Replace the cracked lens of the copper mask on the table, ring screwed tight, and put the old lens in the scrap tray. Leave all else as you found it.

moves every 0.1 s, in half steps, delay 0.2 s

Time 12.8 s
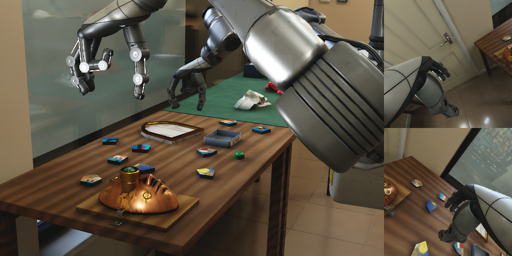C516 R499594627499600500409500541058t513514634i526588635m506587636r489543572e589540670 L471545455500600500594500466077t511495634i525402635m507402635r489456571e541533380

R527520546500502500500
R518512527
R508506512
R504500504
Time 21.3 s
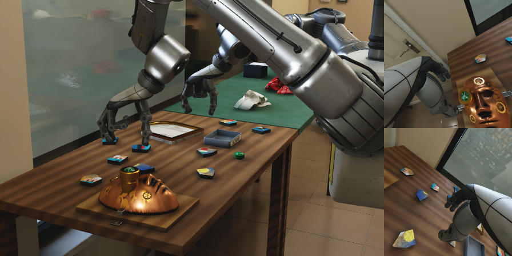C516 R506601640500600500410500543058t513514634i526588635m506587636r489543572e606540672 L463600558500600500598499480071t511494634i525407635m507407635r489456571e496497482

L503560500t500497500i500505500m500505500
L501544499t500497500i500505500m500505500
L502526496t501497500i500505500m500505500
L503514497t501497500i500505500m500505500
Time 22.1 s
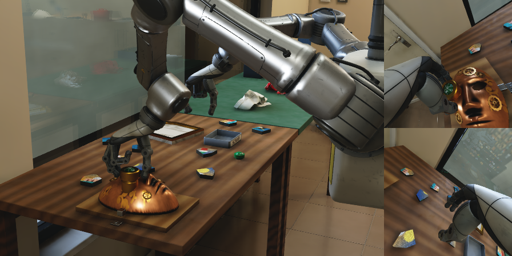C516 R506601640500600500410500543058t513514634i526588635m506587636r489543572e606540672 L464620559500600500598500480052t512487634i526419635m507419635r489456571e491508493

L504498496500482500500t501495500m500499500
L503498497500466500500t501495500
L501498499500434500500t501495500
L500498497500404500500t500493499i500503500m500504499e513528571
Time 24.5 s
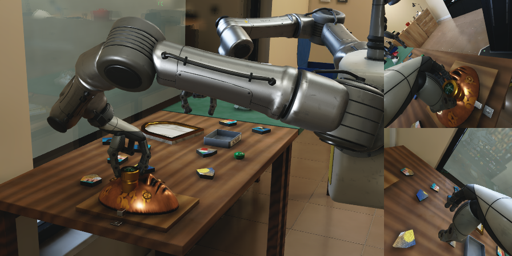C516 R506601640500600500410500543058t513514634i526588635m506587636r489543572e606540672 L463620560499600499423499437040t514478634i526421635m505423635r489453560e477534477

L506498494501388501500t503461487
L507498496503388500500t503461486
L509498497501388501500t503461486
L508498500500388500500t503461486
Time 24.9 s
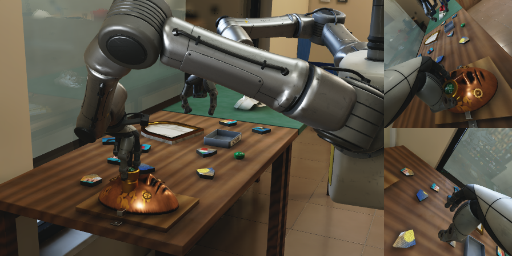C516 R506601640500600500410500543058t513514634i526588635m506587636r489543572e606540672 L463620559500600499496499400040t514477634i526421635m505423635r489453560e481521466

L506496503501388501500t503461486e549438603
L504496502500390503500t504461487e535470589
L503498500497390503500t504460487i498518496e517500575
L503498500497388503500t504460487e496530559
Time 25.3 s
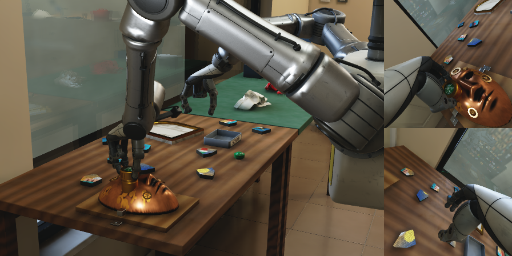C516 R506601640500600500410500543058t513514634i526588635m506587636r489543572e606540672 L463620559501600502571500430040t514478634i526422635m505424635r489453560e491504481

L503498500496388501500t504460486e489546558
L503498500497396500500t504460486
L503498500499436501500t504460486
L503498500497476503500t504460486
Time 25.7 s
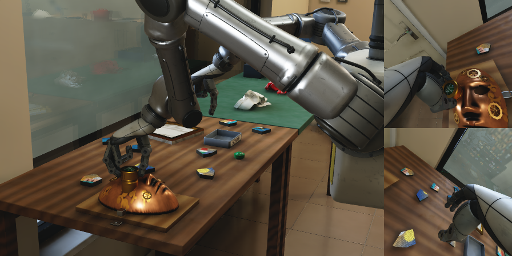C516 R507601640500600500410500543058t513514634i526588635m506587636r489543572e606540672 L464620559501600501600499506040t514479634i526422635m505424635r489453560e492508494

L500498500499496501500t504461486
Lt504461487
Lt503470492i498514497m501513496
Lt501489498i499505499m500505499
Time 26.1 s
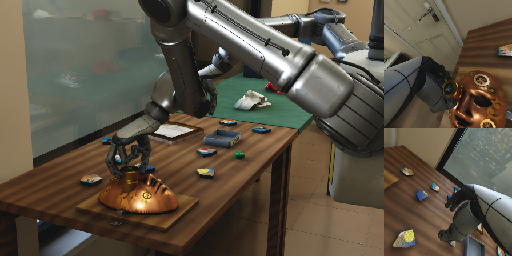C516 R506601640500600500410500543058t513514634i526588635m506587636r489543572e606540672 L464620559500600500594500534040t514478634i526421635m505423635r489453560e493510500

L500498500500502500500t500501500i500499500m499500500
Lm500499500
L500500500500506500500i500499500
L501498499500518500500t500500499m501499500
L501498499500536500500t500502500i500497500m500498500
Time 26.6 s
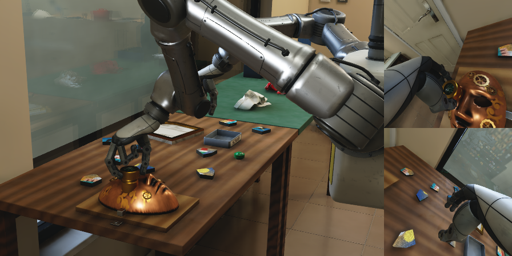C516 R506601640500600500410500543058t513514634i526588635m506587636r489543572e606540672 L464620559500600500594500533044t513480634i526420635m505422635r489453560e493509500

L500498497500568500500t499506500i500494500m500494500r500501503
L500498497500596500500t499506500i500493500m501491499r500501506e456526396
L502498496503608500500t500503500i500496500m501494500r500501506
L500500494503610500500i500499500m501499500r500501506e469530389
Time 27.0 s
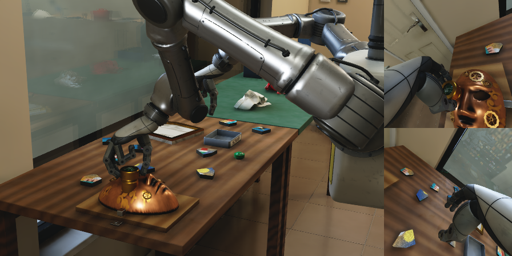C516 R506601641500600500410500543058t513514634i526588635m506587636r489543572e606540672 L464620559500600499600500505050t513483634i526416636m505418635r489454561e490509493

L502500496501612499500t500499500i500501500r500502505
L503498497501612499500
L500496497503612500500
L499496496504612499500
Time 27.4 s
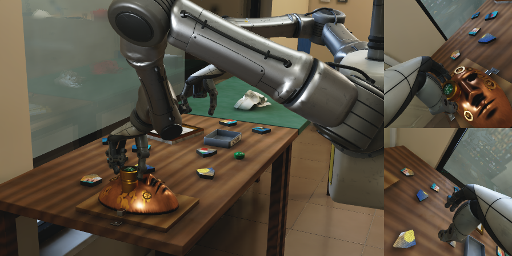C516 R506601640500600500410500543058t513514634i526588635m506587636r489543572e606540672 L464620559500600499572499430057t513486634i526412636m506413635r489456569e484515471

L499496496503610497500r500500501e503496544
L500496500501610499500e493520554
L500498497499612499500e478556546
L500498497499612499500e467588537
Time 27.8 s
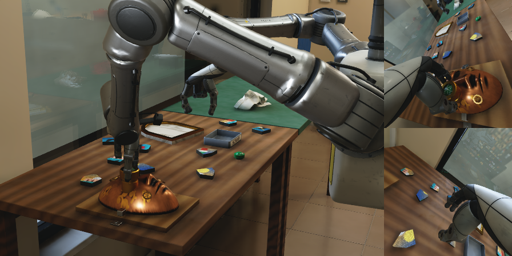C516 R506601640500600500410500543058t513514634i526588635m506587636r489543572e606540672 L464620560499600501496501400056t513485634i526413636m507413635r489457571e484514471

L499500493499612499500e466606543
L499502493499610499500e480596569
L499500496499608499500
L503498500497610500500
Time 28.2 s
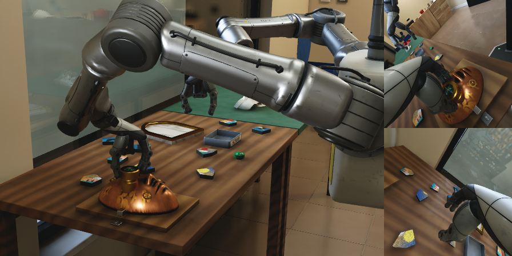C516 R506601640500600500410500543058t513514634i526588635m506587636r489543572e606540672 L464620559499600501423500437056t513485634i526413636m507413635r489457571e479529479

L503498500497612500500
L503498500497612500500
L503496500499610501500
L503496500499610501500e539490579
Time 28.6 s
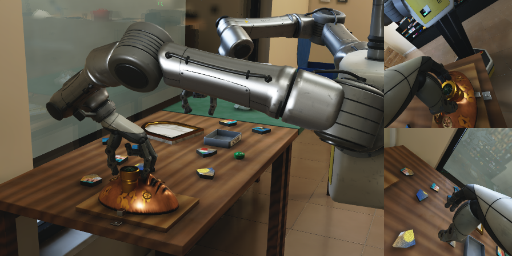C516 R506601641500600500410500543058t513514634i526588635m506587636r489543572e606540672 L464620559500600501401500514056t513485634i526413636m507413635r489457571e480540498

L503496500499612501500
L503496500499612501500
L501496499499612501500
L501498499499612501500e531442518
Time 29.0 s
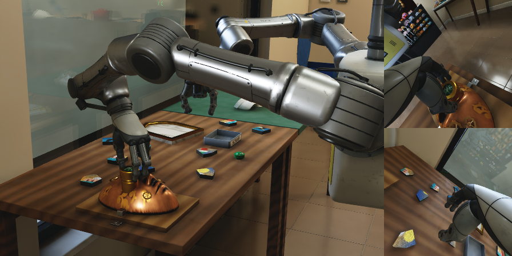C516 R506601640500600500410500543058t513514634i526588635m506587636r489543572e606540672 L464620559500600501443499582056t513485634i526413636m507413635r489457571e487537513

L501496499499612501500
L501496499499610501500
L503496500500612500500
L501496499500612500500
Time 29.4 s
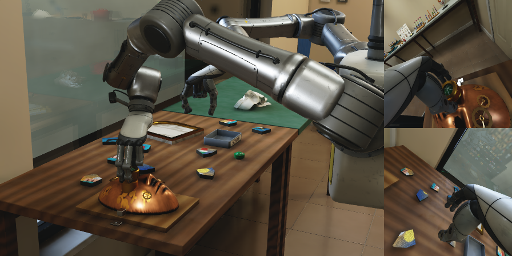C516 R506601640500600500410500543058t513514634i526588635m506587636r489543572e606540672 L464620559500600500523500597056t513485634i526413636m507413635r489457571e493524515

L504496499501610501500e505448456
L504498499503602500500
L504496499501564499500
L501496499500524500500
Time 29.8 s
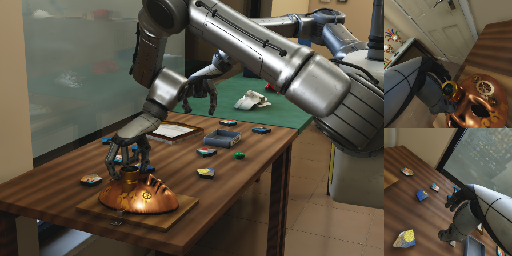C516 R506601640500600500410500543058t513514634i526588635m506587636r489543572e606540672 L464620559500600499588500548056t513485634i526413636m507413635r489457571e495512507

hold
hold
hold
hold
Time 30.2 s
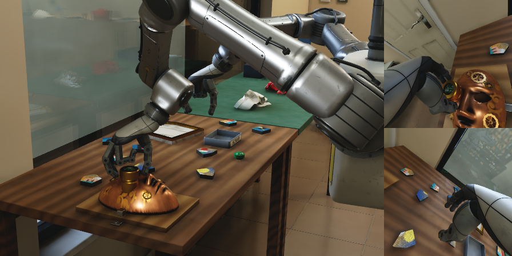C516 R506601640500600500410500543058t513514634i526588635m506587636r489543572e606540672 L464620559500600499598500521056t513485634i526413636m507413635r489457571e495509503

hold
L502498496
hold
L500498497
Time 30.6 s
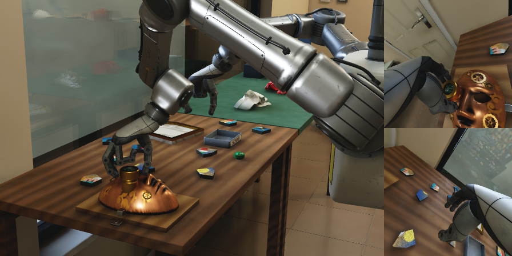C516 R506601640500600500410500543058t513514634i526588635m506587636r489543572e606540672 L464620559500600500598500521056t513485634i526413636m507413635r489457571e495509503

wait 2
Lt501497500i500504500m500503500
Lt501495500i500505500m500505500
L502498496500498500500i500505500m500505500
L502498496500494500500t501496500i500505500m500505500
L501500499501482501500t501496500i500505500m500505500
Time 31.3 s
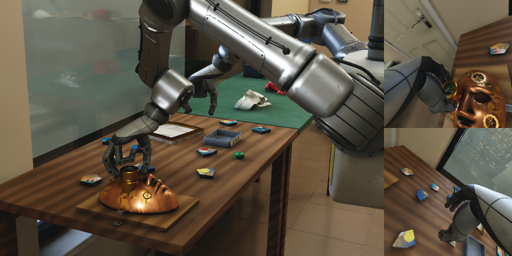C516 R506601640500600500410500543058t513514634i526588635m506587636r489543572e606540672 L464620559500600500598500521049t513482634i526417636m507417635r489457571e495508502

L501500499501464501500t500501500i500506500m500505500
L501498499500434500500t500499500i500501500m501500500e503528541
L501498499500406500500t501484497i499507498m500506498r500500498
L501500499500392500500t503469493i498513497m500512496r500500497
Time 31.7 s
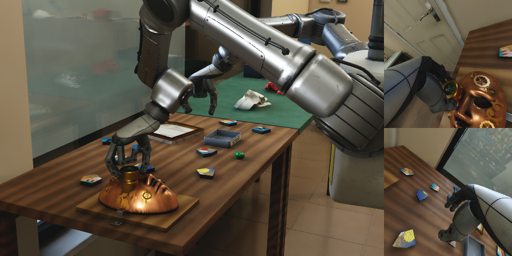C516 R506601640500600500410500543058t513514634i526588635m506587636r489543572e606540672 L464620559500600500591500542045t513482634i526421636m507422636r489457571e495510505

L501500499500388500500t504461488i498518495m499517494r500500497
L500498497501388499500t504462488m499517494r500500497e487570532
L500500497501388499500t504462488i497520495m499519494r500500497
L500500497500390500500t504462488r500500497
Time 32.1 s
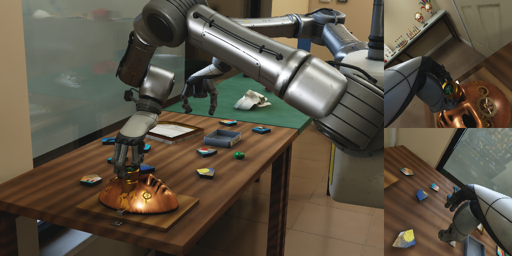C516 R506601640500600500410500543058t513514634i526588635m506587636r489543572e606540672 L464620559500600500533500594041t514478634i526422635m507422635r489457568e494520514

L499498496500390500500t504462487m500519493r500499497
L500500494500390500500t504462487r500499497
L500500494501388499500t504462487r500499497e468550467
L500500494503388500500t504462487r500499497
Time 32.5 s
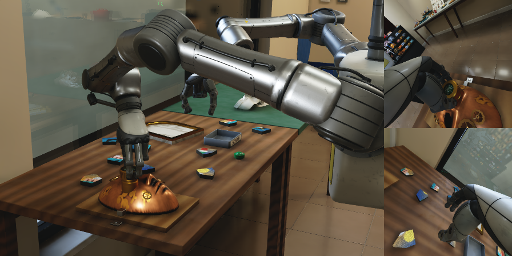C516 R506601640500600500410500543058t513514634i526588635m506587636r489543572e606540672 L464619559500600500453500588040t514478634i526422635m506422635r489456564e489534515

L500500494501388501500t504462487
L500500494500388500500t504462487r500499499
L500500494501388499500t504462487r500498499e472486410
L500500494503388500500t504462487
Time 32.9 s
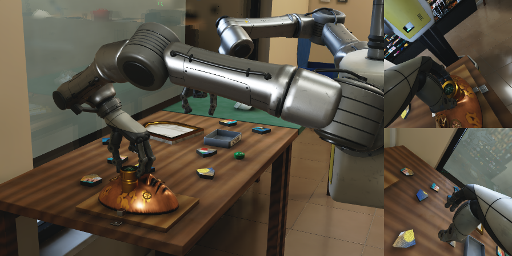C516 R506601640500600500410500543058t513514634i526588635m506587636r489543572e606540672 L464619559499600499403499525040t514479634i526422635m507423635r489455561e483540504

L500500494503388500500t503462487
L500500494503388500500t503462487
L500500494503388500500t503462487
L502500493503388500500t503462487
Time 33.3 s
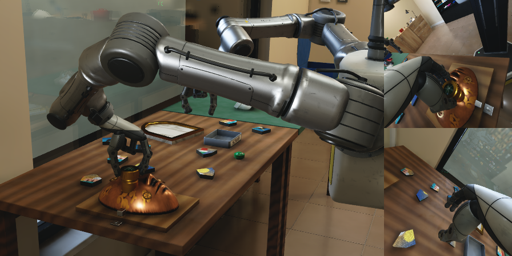C516 R506601640500600500410500543058t513514634i526588635m506587636r489543572e606540672 L464619559500600499417499445040t514478634i526422635m507422635r489453560e478534483

L503498494501388501500t503462487
L503498494501388501500t503462487
L503500497501390501500t503462487
L503500497501388501500t503462487
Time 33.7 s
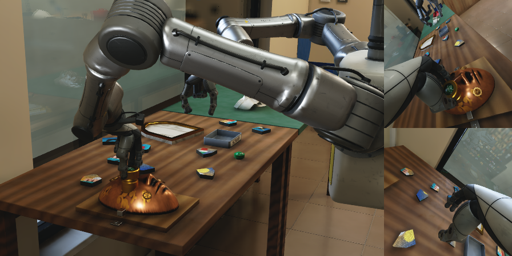C516 R506601640500600500410500543058t513514634i526588635m506587636r489543572e606540672 L464619559500600499485499401040t514478634i526422635m507422635r489453560e480523467

L504498499501388501500t503462487e546426580
L503498500501388501500t503462487e540448586
L501498499499388501500t503461487m500518494e525478576
L502498496497388503500t503460487e504512562
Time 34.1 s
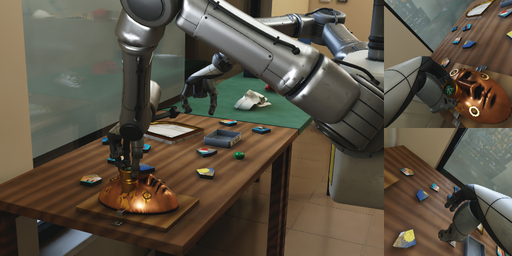C516 R506601640500600500410500543058t513514634i526588635m506587636r489543572e606540672 L463619559501600501563500423040t514479634i526423635m507423635r489453560e488507476

L503498494497388503500t503460487i498518495m500516494e490534554
L504498496496390501500t503460487
L504500496497398500500t503460487m499517494
L506500497497434503500t503460487
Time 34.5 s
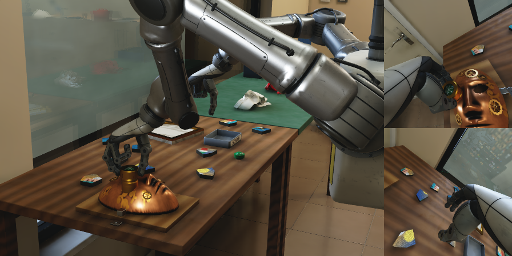C516 R506601640500600500410500543058t513514634i526588635m506587636r489543572e606540672 L463619559501600501600499495040t514480634i526423635m507423635r489453560e490508488

Lt503460487
Lt503461487
Lt503461487
Lt502470492i498514497m500513496
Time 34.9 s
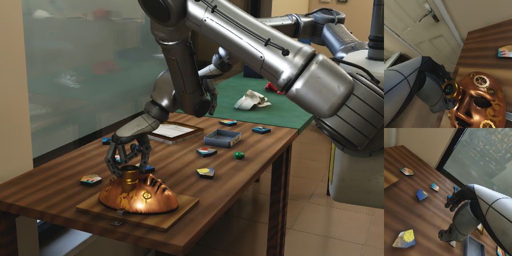C516 R506601640500600500410500543058t513514634i526588635m506587636r489543572e606540672 L464619559500600500594500534040t514479634i526423635m506423635r489453560e493509500

Lt500489498i499505499m500505499
Lt500501500i500499500m499500500
L503500497500502500500m500500499
L501500499500506500500t500501500m500500499
L501498499500518500500i499500500m501500500
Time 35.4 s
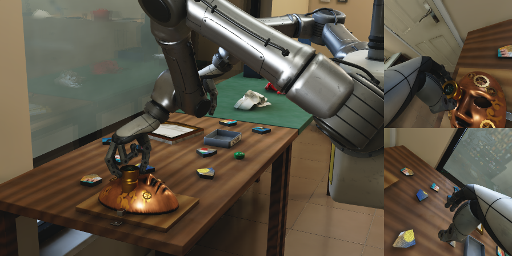C516 R506601640500600500410500543058t513514634i526588635m506587636r489543572e606540672 L464619559500600500594500534044t513481634i527421636m506421636r489453560e493509500

L502498496500536500500t500502500i500498500m500498501
L502498496500566500500t499505499i500494499m500494500r500502503
L502500496501596499500t499505500i500492500m500491500r500503507
L502498496501610499500t500503500i499495500m501494500r500503507e455536377
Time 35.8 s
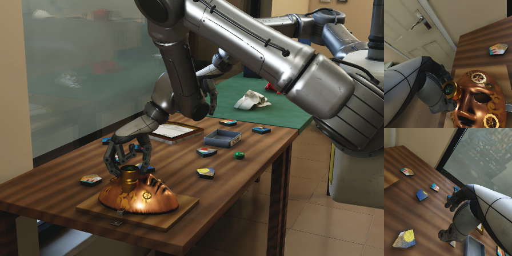C516 R506601640500600500410500543058t513514634i526588635m506587636r489543572e606540672 L464619559500600500599500513047t513482634i526419636m506419636r489453560e492509497

L500498494501610499500t500500501m501498500r500501506
L500498497501612499500t500499500m500501500r500500504
L500498497503612500500r500500503e492514439
L500496497503612500500t500499500
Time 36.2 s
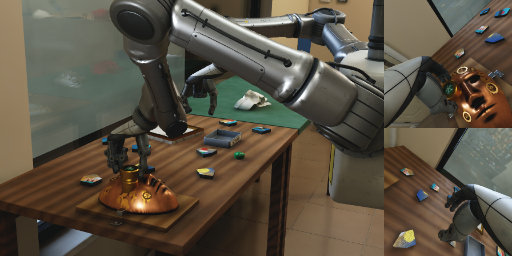C516 R506601640500600500410500543058t513514634i526588635m506587636r489543572e606540672 L464619559500600499579499438058t513486634i525413635m507412636r489456569e485514474

L500496497501612499500
L499496499503610497500e503496544
L500496500503610497500e492522552
L500496497501612499500e476556545
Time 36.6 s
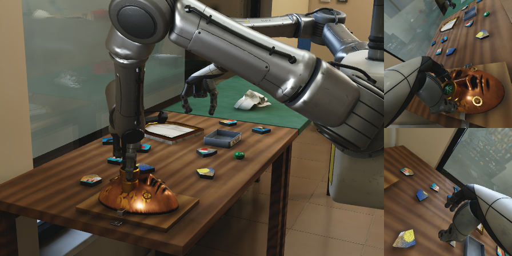C516 R506601640500600500410500543058t513514634i526588635m506587636r489543572e606540672 L464619559499600499507500400056t513485634i525413635m507413636r489456571e485513469

L502498496499612499500e467588537
L500500494499610499500e466604543
L497502494499610499500e480594569
L497500497497610500500e496578592
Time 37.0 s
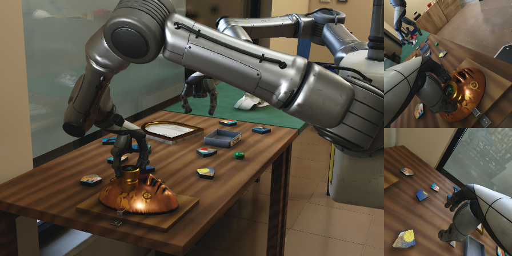C516 R506601640500600500410500543058t513514634i526588635m506587636r489543572e606540672 L464619559499600501430500428056t513485634i525413635m507413636r489456571e481522477

L503498500497612500500e508570601
L503496500497612500500
L501498499497610500500
L503496500499612501500
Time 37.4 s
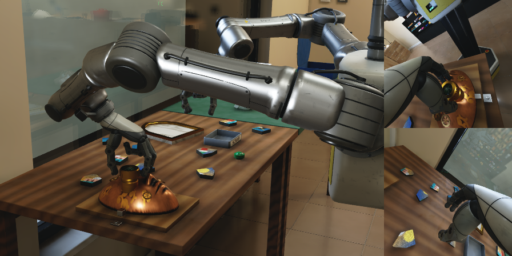C516 R506601641500600500410500543058t513514634i526588635m506587636r489543572e606540672 L464619559500600501400500503056t513485634i525413635m507413636r489456571e479538492

L503496500499612501500
L504496499499612501500e537474565
L504496499499612501500
L501496499499610501500
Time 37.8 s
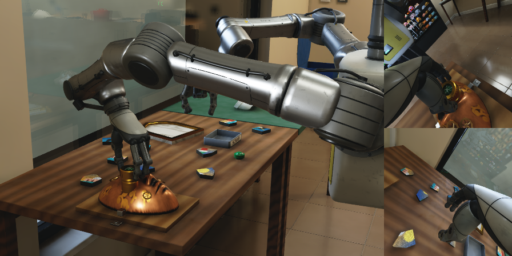C516 R506601640500600500410500543058t513514634i526588635m506587636r489543572e606540672 L463620559500600501435499576056t513485634i525413635m507413636r489456571e485540509

L501496499499612501500
L503496500499612501500e524440505
L503496500499612501500
L501496499501612501500
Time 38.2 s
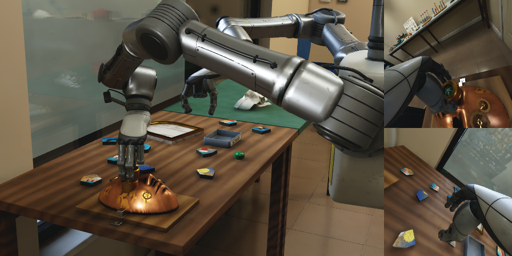C516 R506601640500600500410500543058t513514634i526588635m506587636r489543572e606540672 L464620559500600500513500599056t513485634i525413635m507413636r489456571e491529514

L501496499501610501500e508444465
L501496499500610500500
L503496500500602500500
L504496499501564501500
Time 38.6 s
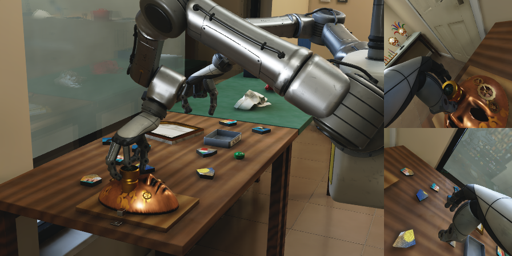C516 R506601640500600500410500543058t513514634i526588635m506587636r489543572e606540672 L463619559500600500582500557056t513485634i525413635m507413636r489456571e494515509

L503496497501522501500
L501498499
hold
hold
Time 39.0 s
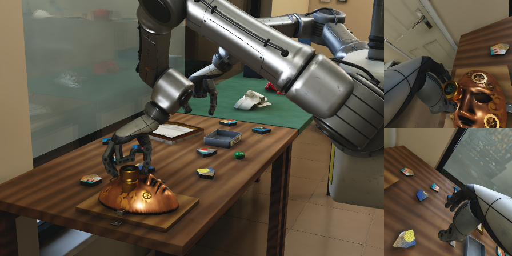C516 R506601640500600500410500543058t513514634i526588635m506587636r489543572e606540672 L464619559500600500598500521056t513485634i525413635m506413636r489456571e493509501

hold
Lt501497500i500503500m500504500
Lt501495500i500505500m500505500
L501498499500498500500i500505500m500505500
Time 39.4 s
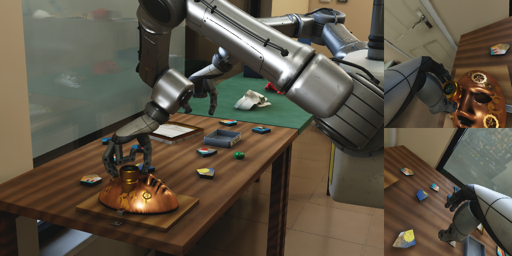C516 R506601640500600500410500543058t513514634i526588635m506587636r489543572e606540672 L464619559500600500598500522056t513485634i525413635m506413636r489456571e493509501

L501498499500494500500t501496500i500505500m500505500
L500498497500482500500t501496500i500505500m500505500
L500498497500466500500t500501500i500505500m500506500
L500500497501434499500t501487498i499506499m500506498r500500499e505528543
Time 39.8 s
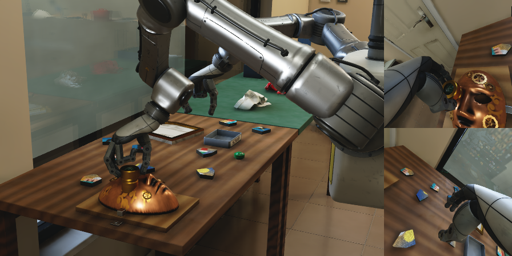C516 R506601640500600500410500543058t513514634i526588635m506587636r489543572e606540672 L464619559500600500597500525045t513481634i525419636m506420636r489456571e493510501

L501500499500404500500t503471493i499511497m500511495r500500497
L501498499500392500500t504460487i498516496m500516494
L501498499500390500500t504461487i498516496r500500497
L500498497500388500500t504461487i498519495m499518494r500500497
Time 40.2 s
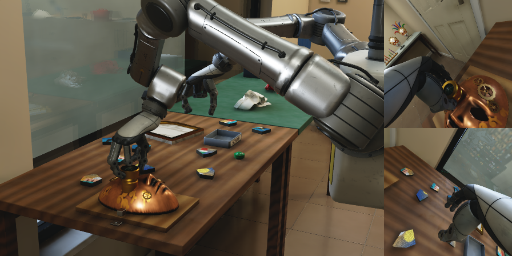C516 R506601640500600500410500543058t513514634i526588635m506587636r489543572e606540672 L464619559500600500569500573041t514479634i526421635m507422635r489456569e494515509

L499498496500390500500t504462487r500500497
L499498496500390500500t504462487r500499497
L499498496500390500500t504462487r500499497e479568498
L500498494501388501500t504462487r500499497
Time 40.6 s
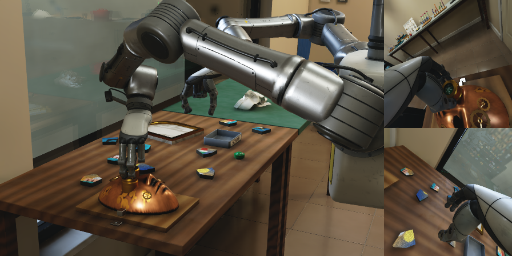C516 R506601640500600500410500543058t513514634i526588635m506587636r489543572e606540672 L464619559500600500493500600040t514478634i526421635m506422635r489456565e491528515

L500498494501388501500t504462487r500499497
L500498494501390499500t504462487
L499498493501390499500t504462487r500499499e466522436
L499498493500388500500t504462487r500499499
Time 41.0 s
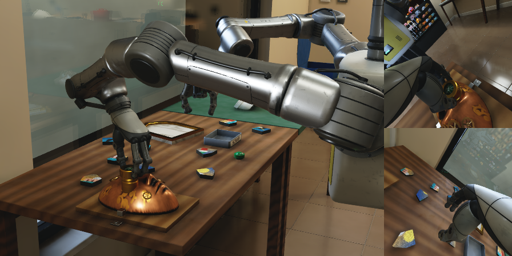C516 R506601640500600500410500543058t513514634i526588635m506587636r489543572e606540672 L464619560500600500421500562040t514478634i526421635m506422635r489455561e486540510

L502498493501386501500t504462487
L502498493503388500500t504462487e477474398
L502498493503388500500t504462487
L502498493503388500500t503462487
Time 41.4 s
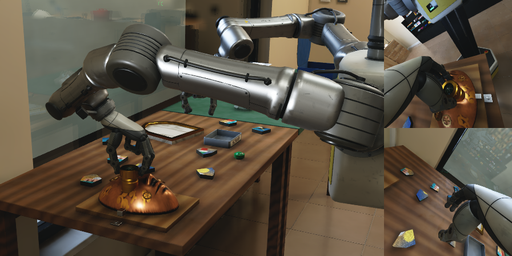C516 R506601640500600500410500543058t513514634i526588635m506587636r489543572e606540672 L464619559499600499401499483040t514478634i526421635m506422635r489454560e479540493

L502498493503388500500t503462487
L503498494503388500500t503462487
L503498494503390500500t503462487
L503498494501390501500t503462487
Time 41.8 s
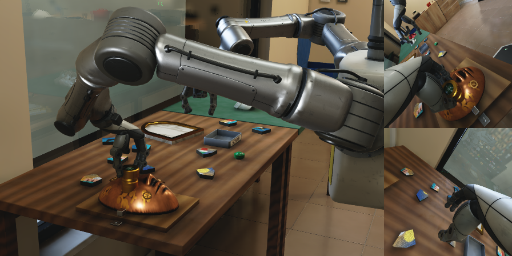C516 R506601640500600500410500543058t513514634i526588635m506587636r489543572e606540672 L463619559500600499447499415040t514478634i526421635m506422635r489454560e478531472

L506498497500388500500t503462487
L506498497501388501500t503462487i497520495m501518493
L504498499501390501500t503462487e554414595
L503496500500390503500t503462487e553436604
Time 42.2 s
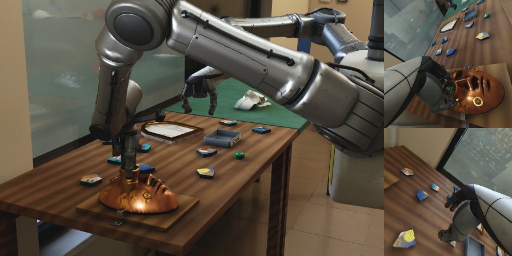C516 R506601640500600500410500543058t513514634i526588635m506587636r489543572e606540672 L463619559501600500527499404040t514478634i526421635m506422635r489454560e484515468

L503496500500388503500t503461487i497519495e540466594
L503496497497388503500t503461487i498518495m499517494e521496577
L503498497497388503500t503461487e500526561
L503498497497390503500t503460486e492542558
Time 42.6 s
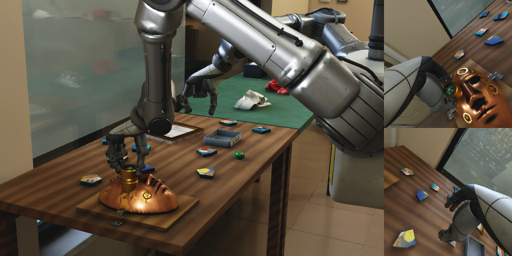C516 R506601640500600500410500543058t513514634i526588635m506587636r489543572e606540672 L463619559501600502589500455040t514479634i526423635m507423635r489454560e493502486

L503496497496398501500t503460487
L504494499497434500500t503460486
L504490499t503461487
Lt503461487i497518495
